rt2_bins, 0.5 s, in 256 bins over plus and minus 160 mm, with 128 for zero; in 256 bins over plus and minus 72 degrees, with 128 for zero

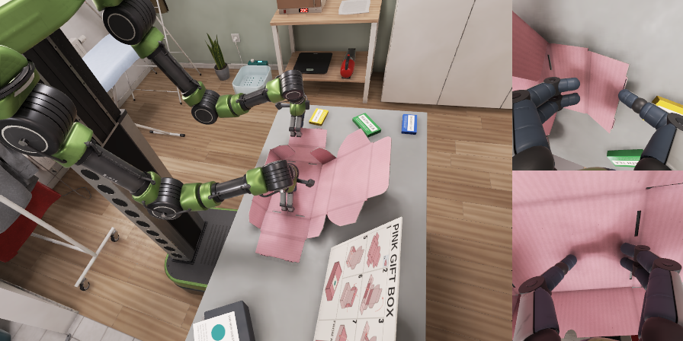R 548 -38 899, 0 0 -100, -9 -100 0, 63, tips 0 -40 145, 12 40 146, -12 41 146. L 542 245 931, -1 -24 -97, 8 97 -24, 50, tips 0 36 130, 12 -31 131, -12 -31 131. Base. Camera 709 -564 1769, -28 57 -78, 96 21 -19

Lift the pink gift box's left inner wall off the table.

0 128 128 128 128 128 128 114 128 128 128 128 128 128 128 128 128 126 110 143 123 128 128 190 128 126 128 128 128 128 128 128 128 128 128 128
